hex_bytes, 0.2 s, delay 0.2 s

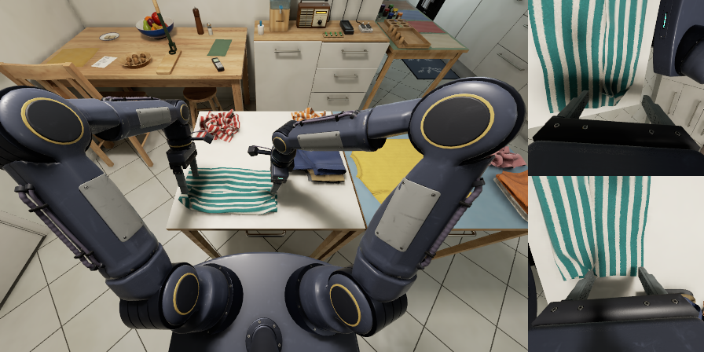R 34 573 373, -14 99 8, 0 -8 100, 80. L -247 547 345, 3 89 -45, 0 -45 -89, 98. Base. Head 0 56. Camera 1442, 0 83 56, 100 0 0

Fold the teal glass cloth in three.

8028697DB81481A8055C680C7E38146967CB7F21CC800800800800800
